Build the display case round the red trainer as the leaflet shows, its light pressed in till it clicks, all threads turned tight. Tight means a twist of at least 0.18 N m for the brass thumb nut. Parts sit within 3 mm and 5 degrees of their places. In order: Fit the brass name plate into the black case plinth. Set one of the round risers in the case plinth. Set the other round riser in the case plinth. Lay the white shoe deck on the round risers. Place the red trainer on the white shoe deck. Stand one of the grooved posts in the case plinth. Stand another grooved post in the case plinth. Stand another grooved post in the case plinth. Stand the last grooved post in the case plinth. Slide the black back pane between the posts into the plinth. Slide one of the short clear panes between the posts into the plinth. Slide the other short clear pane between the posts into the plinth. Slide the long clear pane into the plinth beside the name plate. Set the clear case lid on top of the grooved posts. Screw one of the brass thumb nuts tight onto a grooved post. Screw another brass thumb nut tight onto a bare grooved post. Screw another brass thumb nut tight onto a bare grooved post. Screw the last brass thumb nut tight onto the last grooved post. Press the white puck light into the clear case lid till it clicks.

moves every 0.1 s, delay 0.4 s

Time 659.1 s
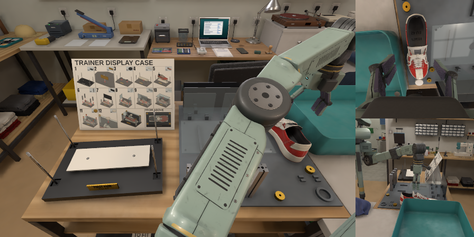C540 R608590369500600500400500507090e537550317 E471541

R498511499500497501495
R497524498500495501500
R496535497500494500500
R497540497500495500500
R498542497499497500500
R499540499
R500538500
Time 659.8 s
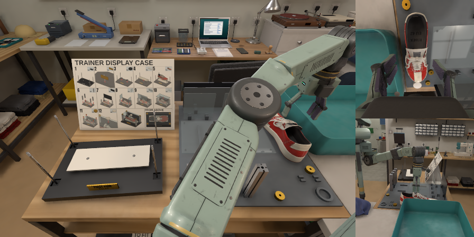C540 R607596369499600500400499503085e534551320 E471541

R500536500
R500527500
R500517500
R500507500
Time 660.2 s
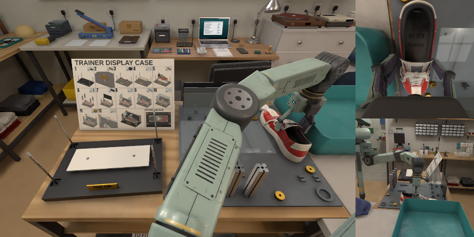C540 R606614368499600499400499499085e528558325 E471541

hold
hold
R500499500500500500473
hold
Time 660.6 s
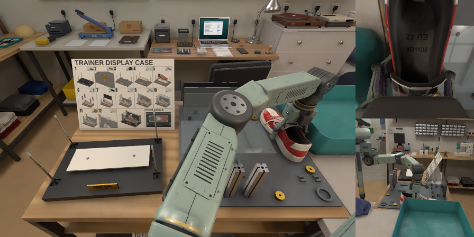C540 R606624368499600499400499499085e527563327 E471541

hold
hold
hold
hold
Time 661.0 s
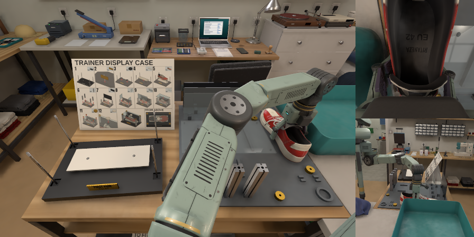C540 R606624368499600499400499499082e526563327 E471541

hold
hold
hold
hold
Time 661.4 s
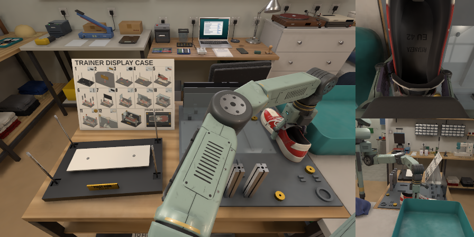C540 R606624368499600499400499499075e526563327 E471541

R500490500
R499476499
R497459498
R494449498501501500500
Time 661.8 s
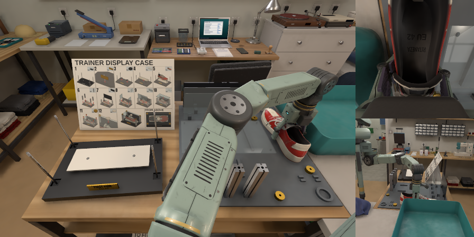C540 R606623368499600499400499499071e526563327 E471541

R488445497501502500500
R483446496500504500500
R476449495500505500500
R471454493500507500500
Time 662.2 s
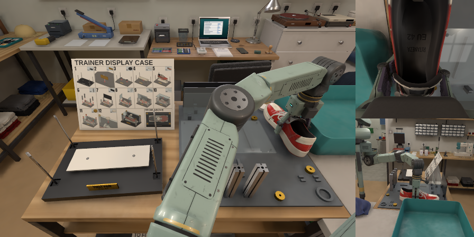C540 R605609367499600499400499500071e526556326 E471541

R464458493500509500500
R458464492500510500500
R453471492500511501500
R450478492500512501500
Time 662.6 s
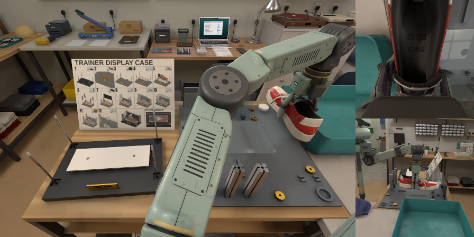C540 R597590365500600500400500505071e520548325 E471541

R446485492500513500500
R444490491499514500500
R445494491499514500500
R445497492500513500500
